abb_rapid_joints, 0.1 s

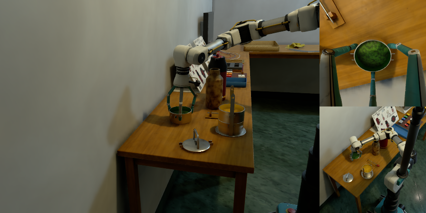R joints 77 32 -93 94 73 -79 23, 628 -121 38, 7 -2 -100, 75 66 3, 104, tips 0 -58 199, 50 29 200, -51 30 200. Torso joints 374. Camera 333 1051 523, 30 -89 -35, -95 -31 -4
MoveAbsJ [77.0,32.1,-93.3,93.6,72.5,-79.4,22.6], vmax, fine, tool0;
g_MoveTo 103.8;
Set_thumb [0.0,-57.9,199.4];
Set_index [49.9,28.8,199.9];
Set_middle [-50.8,30.5,199.9];
Set_torso [374.0];

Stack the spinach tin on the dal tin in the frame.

MoveAbsJ [77.7,32.4,-92.8,94.4,73.1,-80.3,22.8], vmax, fine, tool0;
g_MoveTo 87.9;
Set_thumb [0.0,-16.4,192.3];
Set_index [-0.5,0.0,186.9];
Set_middle [0.7,-0.9,186.9];
